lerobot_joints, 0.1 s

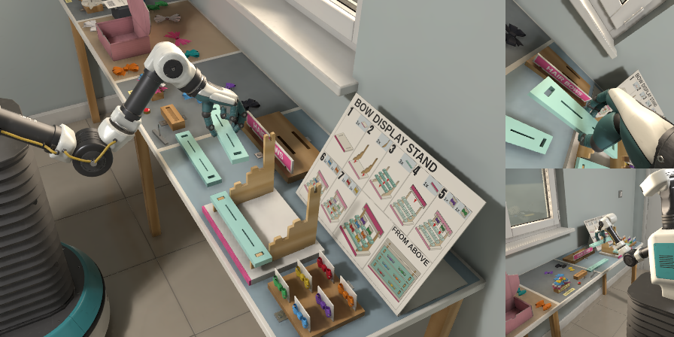R joints 57 10 93 -5 -100 -5, 632 -345 923, 2 -24 -97, 99 -11 5, 37, tips 15 17 124, 23 69 126, 6 70 125, -10 43 56, -22 42 51. Torso joints 207. Base. Camera 180 -1372 1735, 35 68 -64, 89 -46 0
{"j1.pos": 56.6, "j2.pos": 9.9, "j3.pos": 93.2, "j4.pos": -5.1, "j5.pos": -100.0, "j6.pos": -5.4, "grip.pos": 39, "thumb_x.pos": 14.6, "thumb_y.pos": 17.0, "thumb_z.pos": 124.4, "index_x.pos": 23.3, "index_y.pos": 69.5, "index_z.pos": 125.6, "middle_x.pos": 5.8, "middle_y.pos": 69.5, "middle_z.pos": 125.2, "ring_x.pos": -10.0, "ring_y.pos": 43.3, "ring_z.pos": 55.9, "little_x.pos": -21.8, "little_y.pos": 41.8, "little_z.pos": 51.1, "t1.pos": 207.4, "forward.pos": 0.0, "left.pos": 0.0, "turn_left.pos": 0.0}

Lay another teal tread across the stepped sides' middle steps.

{"j1.pos": 54.4, "j2.pos": 19.8, "j3.pos": 96.9, "j4.pos": 6.1, "j5.pos": -101.9, "j6.pos": -4.9, "grip.pos": 23, "thumb_x.pos": 15.4, "thumb_y.pos": 29.5, "thumb_z.pos": 122.4, "index_x.pos": 22.7, "index_y.pos": 63.4, "index_z.pos": 124.4, "middle_x.pos": 5.8, "middle_y.pos": 63.6, "middle_z.pos": 124.2, "ring_x.pos": -10.2, "ring_y.pos": 43.6, "ring_z.pos": 55.6, "little_x.pos": -21.4, "little_y.pos": 41.8, "little_z.pos": 51.1, "t1.pos": 207.4, "forward.pos": 0.0, "left.pos": 0.0, "turn_left.pos": 0.0}
